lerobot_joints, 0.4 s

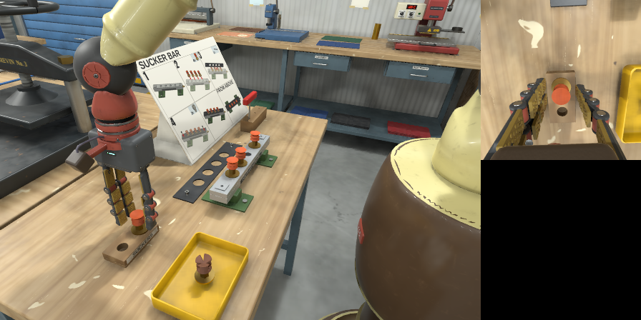R joints -17 29 30 77 0 44 116, 651 186 55, 0 0 -100, -99 15 0, 46. Torso joints 256. Camera 368 554 445, 19 -83 -53, -97 -24 2
{"j1.pos": -16.6, "j2.pos": 29.0, "j3.pos": 30.0, "j4.pos": 76.6, "j5.pos": -0.1, "j6.pos": 44.0, "j7.pos": 115.5, "grip.pos": 35, "t1.pos": 256.1}

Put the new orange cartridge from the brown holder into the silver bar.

{"j1.pos": -16.6, "j2.pos": 28.7, "j3.pos": 30.1, "j4.pos": 76.8, "j5.pos": 0.1, "j6.pos": 43.4, "j7.pos": 115.3, "grip.pos": 9, "t1.pos": 256.1}
